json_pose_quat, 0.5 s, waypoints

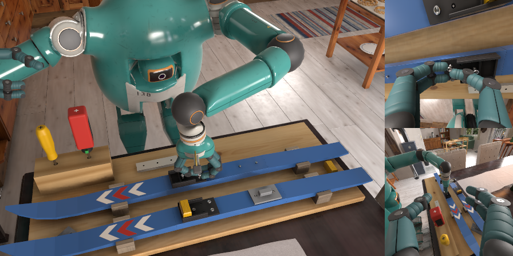R 430 -299 377, 32 89 -33, 94 -35 -3, 66, tips 0 -42 146, 12 41 147, -12 41 147. L 507 40 66, -6 14 -99, -25 -96 -12, 1, tips 0 10 129, 12 -9 131, -12 -7 130. Base. Camera 1081 -134 740, -73 20 -65, 26 96 -1
{"right": {"position": [0.430, -0.299, 0.377], "rotation": [0.341, -0.675, -0.456, -0.469], "gripper": 0.066, "thumb": [0.000, -0.042, 0.146], "index": [0.012, 0.041, 0.147], "middle": [-0.012, 0.041, 0.147]}, "left": {"position": [0.507, 0.040, 0.066], "rotation": [0.065, -0.989, 0.126, 0.039], "gripper": 0.001, "thumb": [0.000, 0.010, 0.129], "index": [0.012, -0.009, 0.131], "middle": [-0.012, -0.007, 0.130]}, "base": [0.000, 0.000, 0.000]}

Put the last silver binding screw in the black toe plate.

{"left": {"position": [0.507, 0.041, 0.065], "rotation": [0.067, -0.989, 0.126, 0.039], "gripper": 0.010, "thumb": [0.000, 0.015, 0.129], "index": [0.012, -0.014, 0.130], "middle": [-0.012, -0.011, 0.130]}}
